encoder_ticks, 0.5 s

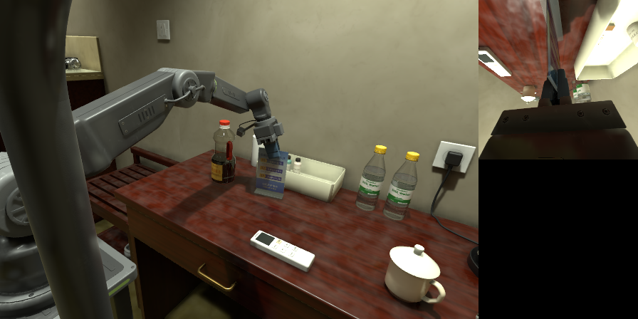R joints -5 67 42 -24 70 -89, 640 -54 164, 8 -37 -93, 98 22 0, 3. Camera -84 -383 467, 78 50 -39, 56 -83 5
1987,2809,2523,1780,2847,1032,3

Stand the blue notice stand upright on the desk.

1988,2818,2529,1780,2831,1038,0
